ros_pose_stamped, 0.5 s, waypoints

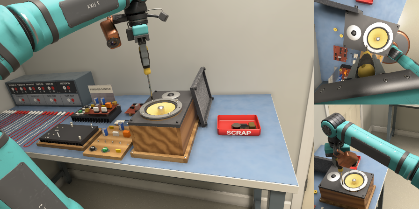R 443 -106 310, 1 0 -100, -90 -44 -1, 33. Camera -232 -413 476, 84 36 -42, 33 -93 -15
pose: {position: {x: 0.4432, y: -0.1064, z: 0.3104}, orientation: {x: -0.849, y: 0.529, z: -0.003, w: 0.003}}
gripper: {position: 0.0326}

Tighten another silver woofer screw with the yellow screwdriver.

pose: {position: {x: 0.4436, y: -0.1061, z: 0.3052}, orientation: {x: -0.876, y: 0.483, z: -0.001, w: 0.000}}
gripper: {position: 0.0227}
